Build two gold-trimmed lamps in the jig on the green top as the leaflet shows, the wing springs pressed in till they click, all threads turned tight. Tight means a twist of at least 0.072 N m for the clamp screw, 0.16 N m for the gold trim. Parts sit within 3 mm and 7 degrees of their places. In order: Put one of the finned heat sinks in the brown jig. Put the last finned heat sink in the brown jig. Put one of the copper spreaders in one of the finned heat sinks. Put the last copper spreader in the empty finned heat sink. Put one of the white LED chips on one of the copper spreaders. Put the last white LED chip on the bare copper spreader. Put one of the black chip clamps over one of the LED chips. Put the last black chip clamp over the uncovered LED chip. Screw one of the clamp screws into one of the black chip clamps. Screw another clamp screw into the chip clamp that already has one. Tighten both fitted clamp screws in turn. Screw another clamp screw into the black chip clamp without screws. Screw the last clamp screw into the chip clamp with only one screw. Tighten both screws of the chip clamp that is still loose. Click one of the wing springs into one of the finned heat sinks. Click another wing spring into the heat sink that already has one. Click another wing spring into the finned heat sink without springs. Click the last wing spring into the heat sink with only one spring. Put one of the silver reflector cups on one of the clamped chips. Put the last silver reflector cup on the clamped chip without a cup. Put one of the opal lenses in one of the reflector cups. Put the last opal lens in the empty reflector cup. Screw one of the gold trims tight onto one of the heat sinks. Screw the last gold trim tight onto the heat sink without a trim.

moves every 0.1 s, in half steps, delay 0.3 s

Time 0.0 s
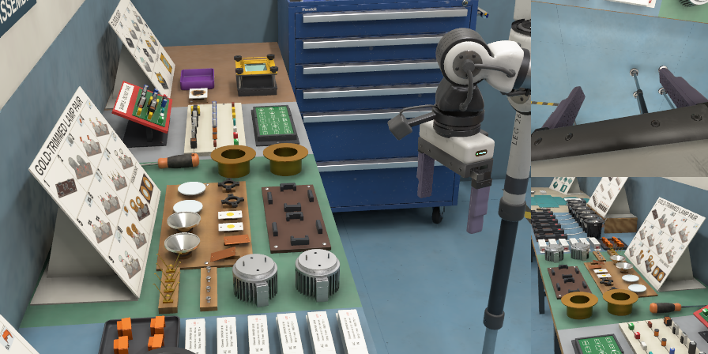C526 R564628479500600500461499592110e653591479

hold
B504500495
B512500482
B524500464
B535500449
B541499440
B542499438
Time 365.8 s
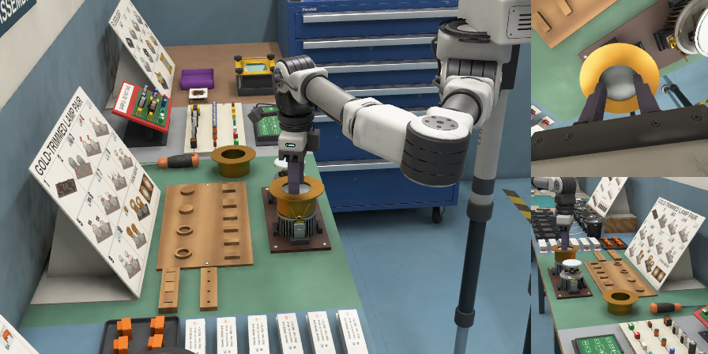C526 R512660566500600501541499591040e560608489

hold
R500500500500500500500
hold
hold
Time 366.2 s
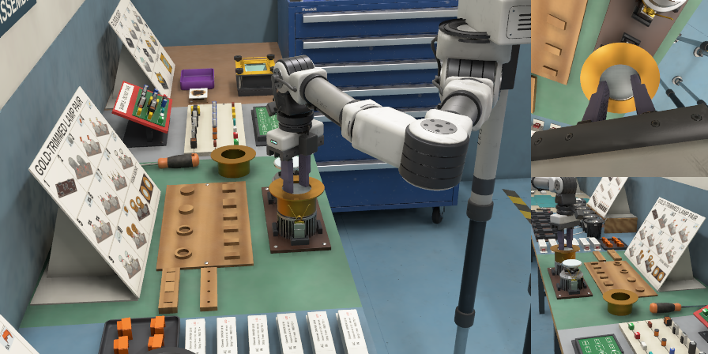C526 R512660566501600501574498567033e560609489

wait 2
R500500500500452500500
R500500500500404500500e502498499
R502500499499384498500
R502500499499384498500
R500500500499384498500
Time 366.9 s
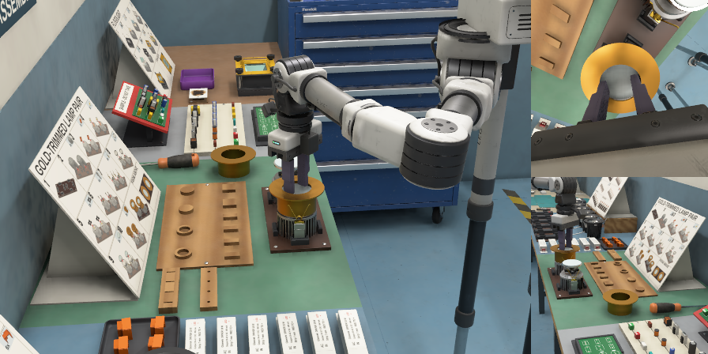C526 R512660566500600501548498588033e560608489

R500500500499382498500
R500500500499382498500
R500500500499382498500
R500500500498384501500
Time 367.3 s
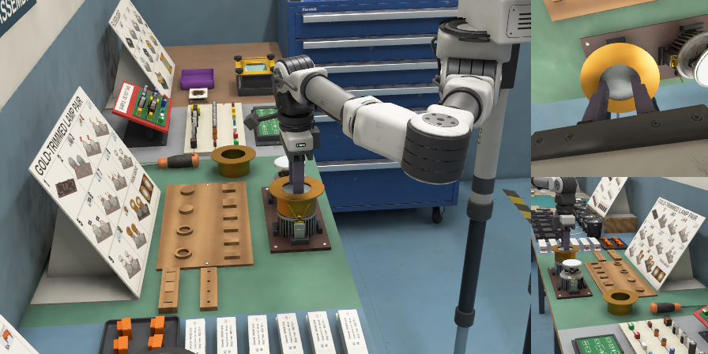C526 R512660566501600501466499594033e560606489

R500500500498384501500
R500500500499382498500e502492499
R500500500499382498500
R501500502500384500500
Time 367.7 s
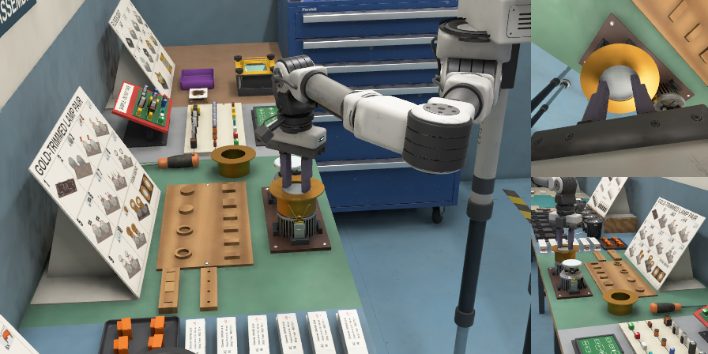C526 R512660566500600501407500536033e560601489

R501500502500384500500
R500500500499382498500
R499500498499382498500
R500502500500382500500e504484500
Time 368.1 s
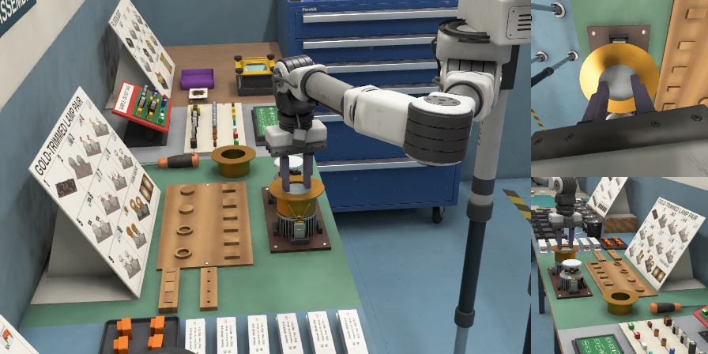C526 R512660566501600501417501444033e561599489

R502500499500384500500
R501500502499384498500
R501500502499382498500
R500500500497382499500e498480505
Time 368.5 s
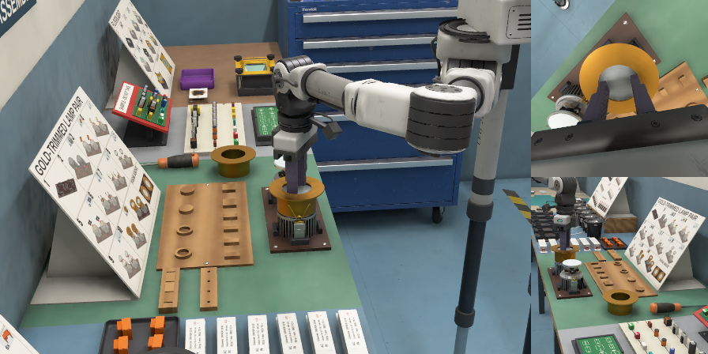C526 R512660566501600502488502401033e561594489

R502500499497392499515
R500500500500432500500
hold
hold
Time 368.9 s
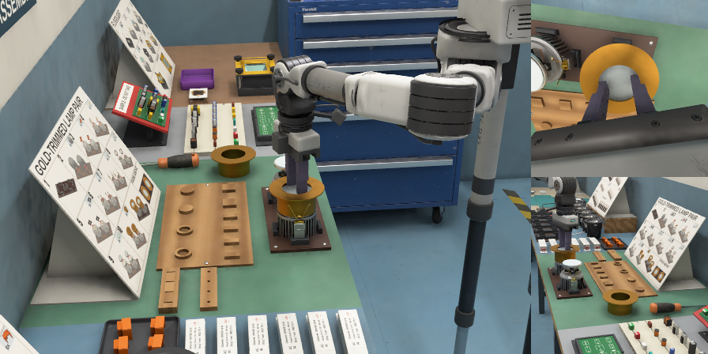C526 R512660566501600501557500418033e561590490

R500500500500508500500
R500500500500548500500
R500500500501592502500
R499500498501614502500
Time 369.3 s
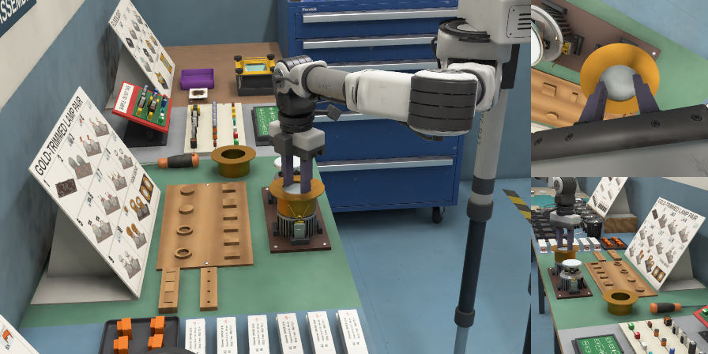C526 R512660566501600501565501424039e561589490

R499500498503618501500
R498500501503618501500e501530493
R498500501503618501500
R498500501503618501500
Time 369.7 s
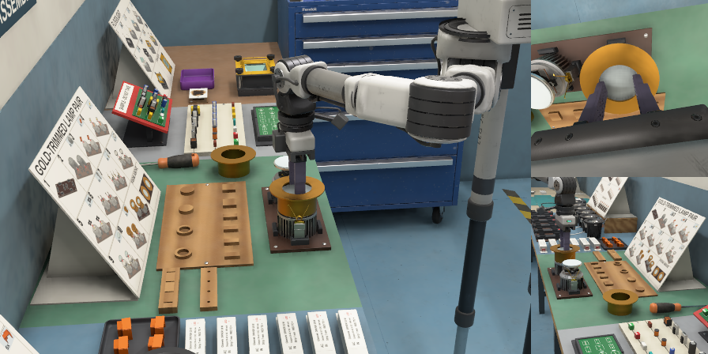C526 R512660566501600501485501401039e561593490

R501500502503618501500
R501500502503618501500
R501500502504618500500
R501500502504618500500
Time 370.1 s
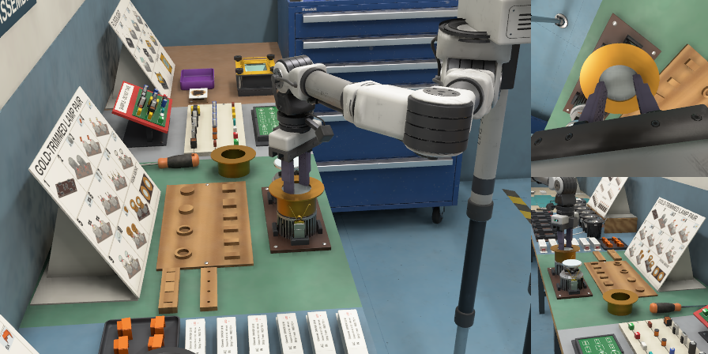C526 R512660566501600500421501438039e560597489

R500500500504616500500e505524496
R501500502502616499500
R501502502502618499500
R501500502502618499500
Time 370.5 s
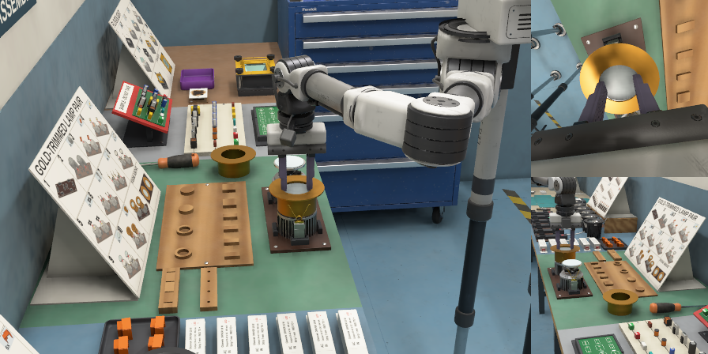C526 R512660566500600500402500520039e560601489

R502500499504618498500e502522499
R502500499504618498500
R502500499502618499500
R503500501502618499500
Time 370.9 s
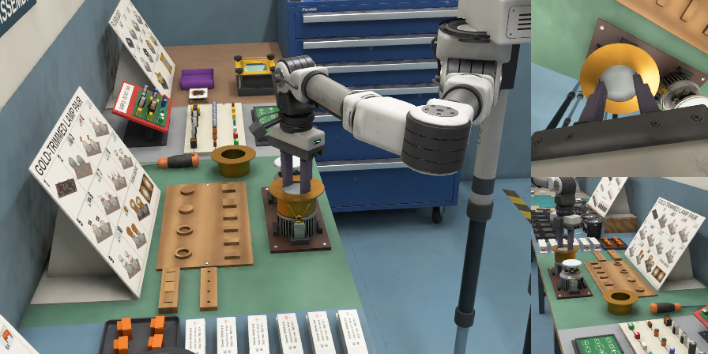C526 R512660566500600501451499587039e560604489

R502500499499618498500
R500500500499618498500e494518501
R500500500502610499494
R500500500502570499500
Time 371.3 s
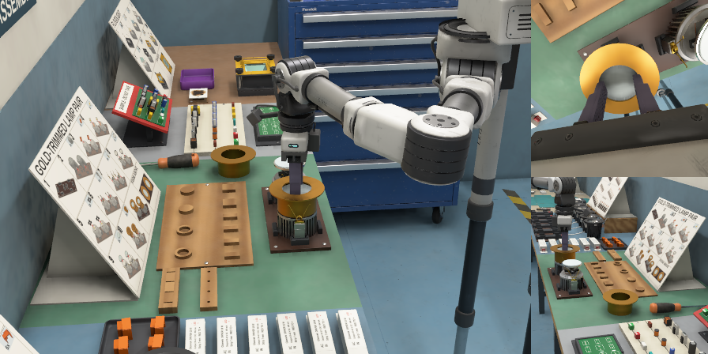C526 R512660566500600501534499594039e560607489

hold
hold
hold
hold
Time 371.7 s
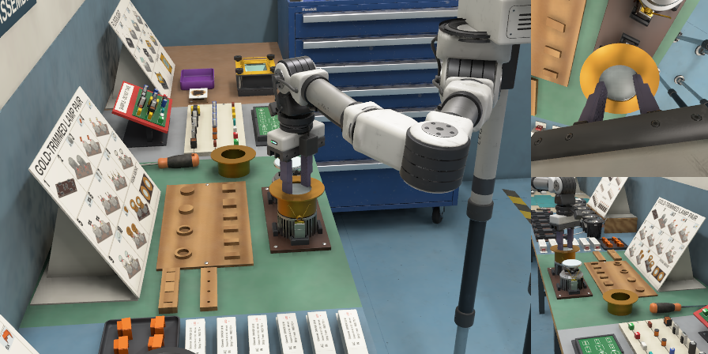C526 R512661566500600501577499564037e560610489

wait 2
R500500500499452498500
R502500499499406498500
R502500499499384498500
R502500499499382498500
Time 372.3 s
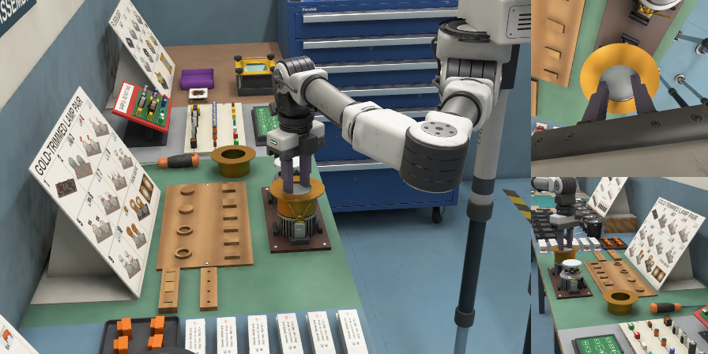C526 R512661566501600502568498573033e560609489

R500500500499382498500
R500500500497382499500e498492501
R500500500497382499500
R500500500500382500500
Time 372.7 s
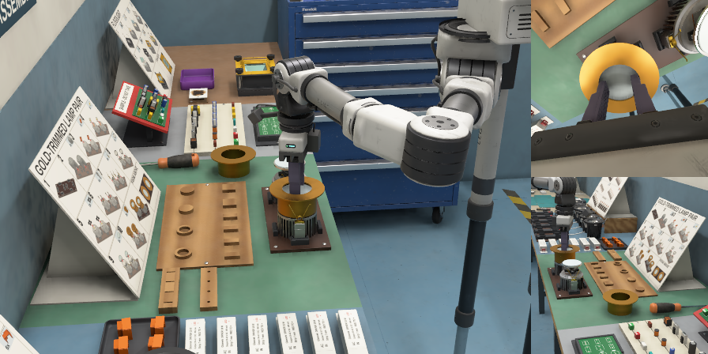C526 R512660566501600502501498600033e560606489

R500500500500382500500
R500500500500382500500
R500500500499382498500
R500500500499382498500
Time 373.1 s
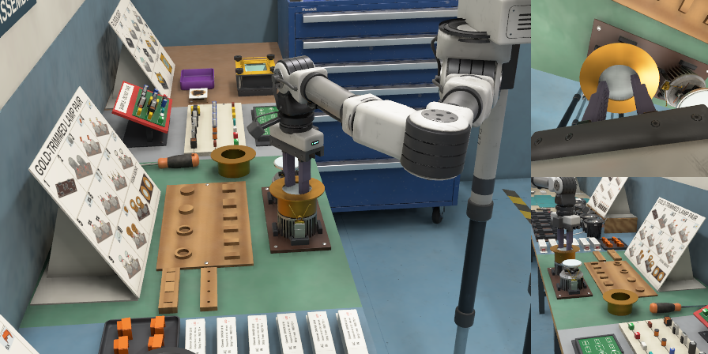C526 R512661566501600501424500565033e561604489

R500500500499382498500
R500500500500382500500e503488501
R500500500500382500500
R500500500499382498500
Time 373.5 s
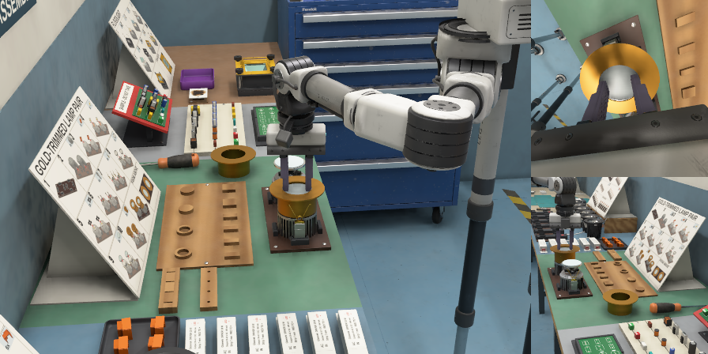C526 R512660566501600501401501485033e561600489

R502500499499382498500
R500500500497382499500
R500500500497382499500
R500500500500382500500e503482503
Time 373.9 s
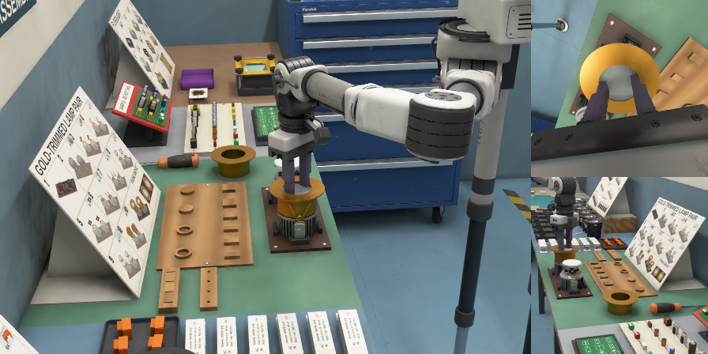C526 R512661566501600501456502410033e561596489

R502500499500382500500
R502500499499390498515
R500500500499432498500
R500500500500476500500
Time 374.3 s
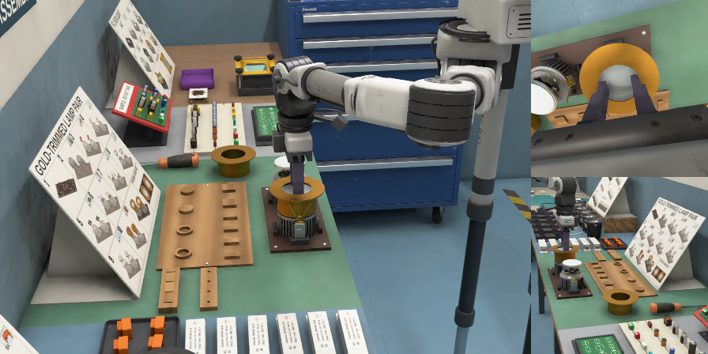C526 R512661566501600501530501405033e562592490

R500500500
R500500500500508500500
R500500500500548500500
R500500500501592502500e498524496
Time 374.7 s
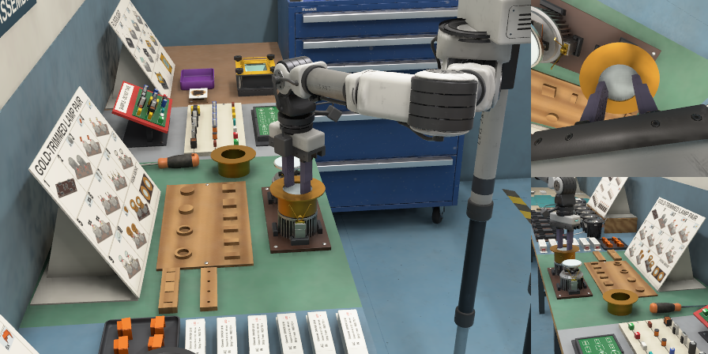C526 R512661566501600501566501424038e562590490

R500500500501614502500
R500500500503618501500
R500500500503618501500
R500500500503618501500
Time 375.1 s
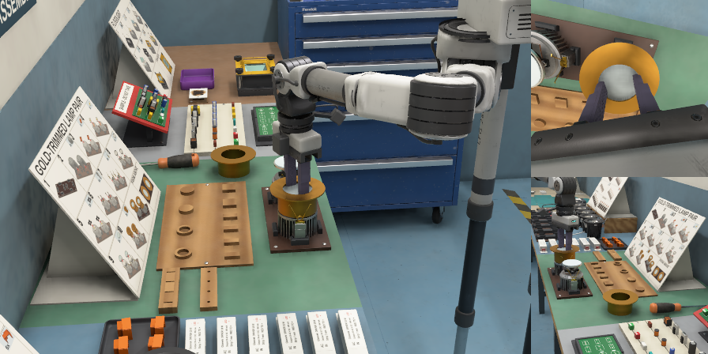C526 R512661566501600501516501401039e561593490

R500500500503618501500e502526495
R501500502503618501500
R501500502503618501500
R501500502503618501500
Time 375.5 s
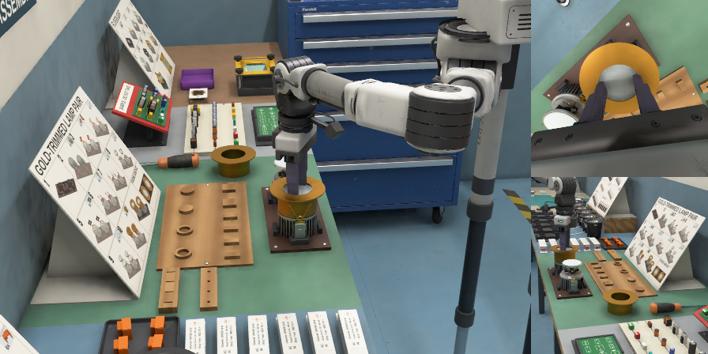C526 R512661566501600500444501417039e561597489

R501500502504616498500
R500500500504616498500e501526497
R501500502504618498500
R503500501502618499500
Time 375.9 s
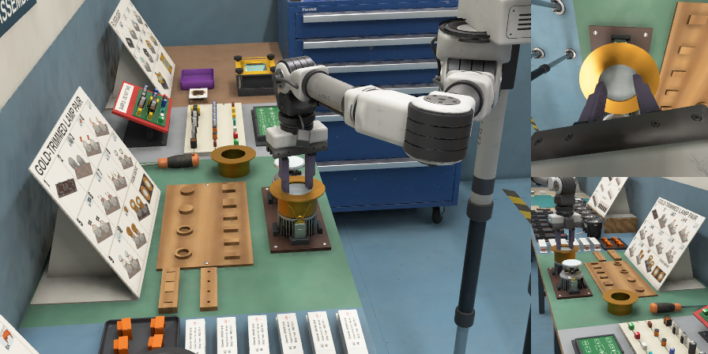C526 R512661566500600500401500488039e560600489

R503500501502618499500
R502500499502618499500
R502500499502618499500
R500500500501618497500e497522499
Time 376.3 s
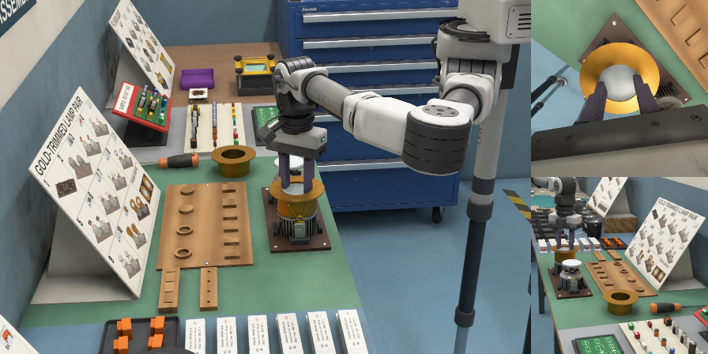C526 R512661566500600500426500568039e560604489

R500500500501618497500
R502500499499618498500
R502500499500618500500
R502500499500610500494
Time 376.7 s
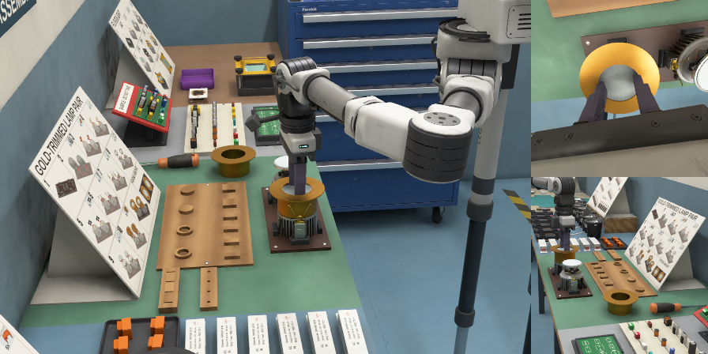C526 R512661566500600501514499599039e560608488

R500500500499570498500
R500498500499526498500
hold
hold
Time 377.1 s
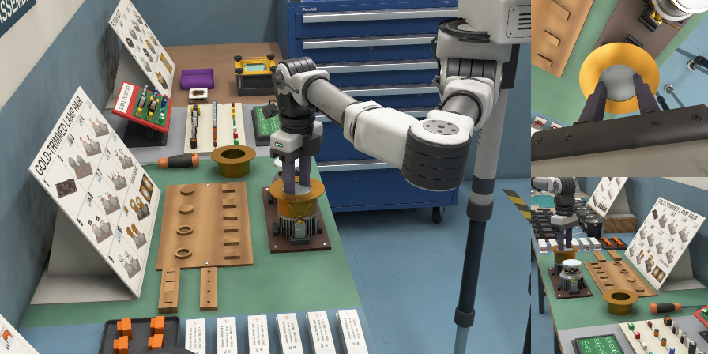C526 R512661566500600502574499567038e560609488

hold
R500500500500452500500
R500500500500404500500
R500500500499382498500e500492500
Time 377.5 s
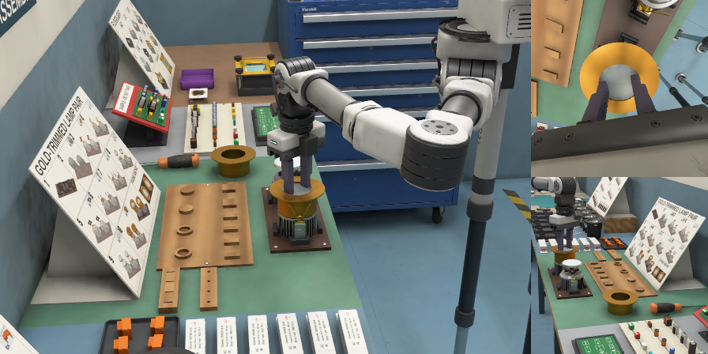C526 R512661566501600501575499566033e560609489

R500502500499382498500
R500502500499382498500
R500500500499382498500
R500498500500380500500
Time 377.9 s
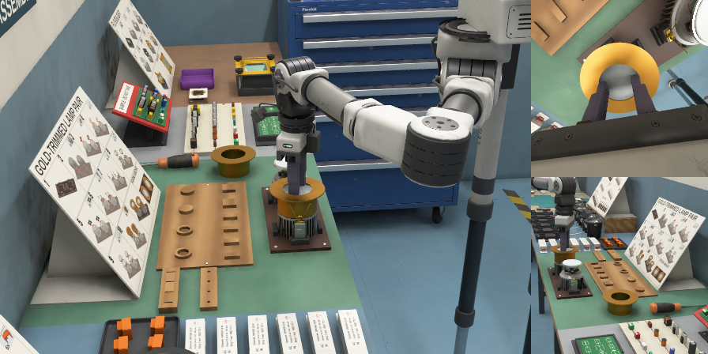C526 R512661566501600501501499600033e560607489

R500500500500380500500e501492502
R500500500499382498500
R500500500499382498500
R500500500499382498500
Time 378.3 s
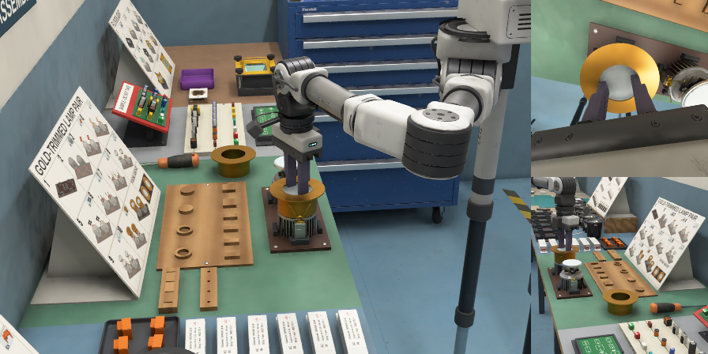C526 R512661566500600501432499573033e561604488

R500500500500382500500
R500500500500382500500
R502500499499382498500
R502500499499382498500e503486501
